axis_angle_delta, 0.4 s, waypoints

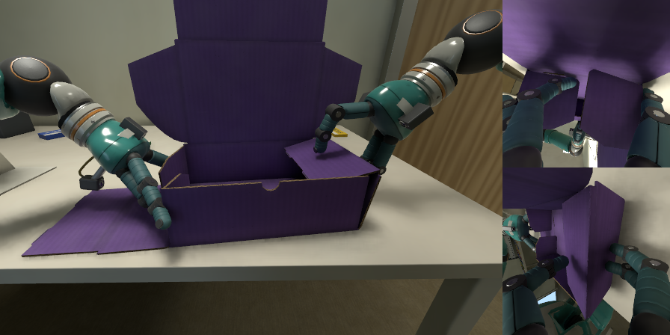R 504 -125 68, -2 71 -70, 17 -69 -71, 54, tips 0 -33 135, 12 42 146, -12 34 135. L 481 103 22, 0 -73 -68, 99 9 -10, 126, tips 0 87 139, 12 -22 144, -12 -106 126. Base. Head 0 24. Camera 191 0 198, 91 0 -41, 0 -100 0

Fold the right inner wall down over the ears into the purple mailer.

right position: 0.0 0.4 -0.8; rotation: -0.96 -0.23 -0.15 3.4; gripper: 5.2; thumb: 0.0 0.0 0.0; index: 0.0 -0.2 0.0; middle: 0.0 -0.1 0.0
left position: -0.2 -0.1 -1.3; rotation: 0.96 0.28 0.08 1.4; gripper: 11.9; thumb: 0.0 -1.0 0.5; index: 0.0 -0.2 0.1; middle: 0.0 0.8 0.7
base: 0.0 0.0 0.0
